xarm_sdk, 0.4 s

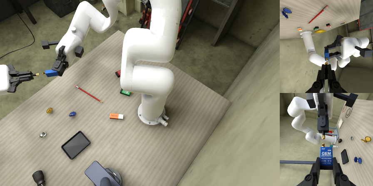R 417 -171 188, -46 89 -5, 20 5 -98, 29. L 459 -60 211, -52 -84 -15, 81 -54 23, 6. Camera -101 -55 757, 31 -37 -88, -76 -65 0
right.set_servo_cartesian([416.9, -171.1, 188.3, -93.0, -11.6, 27.7])
right.set_gripper_position(276)
left.set_servo_cartesian([459.1, -60.3, 211.3, 123.7, 74.0, 0.8])
left.set_gripper_position(57)

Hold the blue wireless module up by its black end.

right.set_servo_cartesian([416.9, -171.0, 188.3, -93.0, -11.6, 27.8])
right.set_gripper_position(0)
left.set_servo_cartesian([455.6, -68.7, 210.2, 125.2, 73.9, 2.2])
left.set_gripper_position(0)
